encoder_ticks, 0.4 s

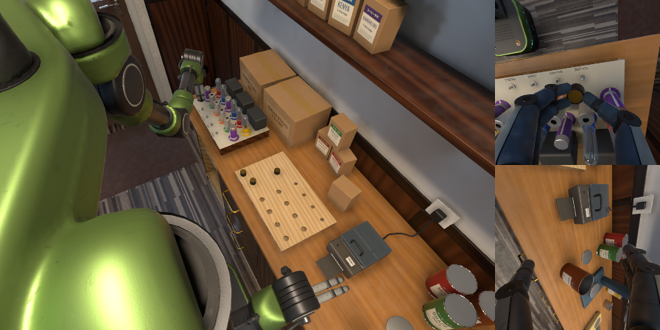R joints 6 -29 141 0 -109 0, 362 -247 207, 68 -7 -73, 73 -7 68, 126, tips 0 -75 146, 12 74 147, -12 74 147. L joints 58 28 71 -11 -65 -161, 386 745 147, -2 -8 -100, 24 97 -8, 15, tips 0 15 144, 12 -17 146, -12 -15 146. Torso joints 781. Base. Camera 143 -291 996, 25 53 -81, 90 -44 -2
2112,1716,3650,2049,810,2051,126,0,-75,146,12,74,147,-12,74,147,2710,2369,2853,1921,1308,219,15,0,15,144,12,-17,146,-12,-15,146,781,0,0,2048

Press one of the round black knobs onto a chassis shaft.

2112,1715,3650,2049,810,2051,126,0,-75,146,12,74,147,-12,74,147,2718,2382,2751,1912,1400,235,1,0,-11,130,12,7,134,-12,9,134,781,0,0,2048
